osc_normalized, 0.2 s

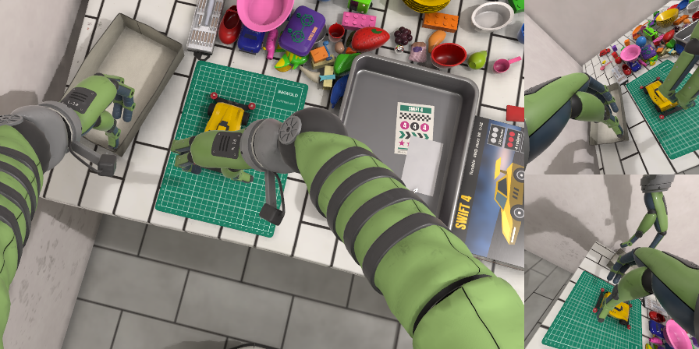R 608 188 705, 1 5 -100, 2 100 5, 63, tips 15 2 145, 23 80 144, 6 80 144. L 631 359 724, -1 0 -100, -100 2 1, 30, tips 15 -18 147, 23 -63 144, 6 -64 144. Camera 454 86 1480, 21 5 -98, 24 -97 0

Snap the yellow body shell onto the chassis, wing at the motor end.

done
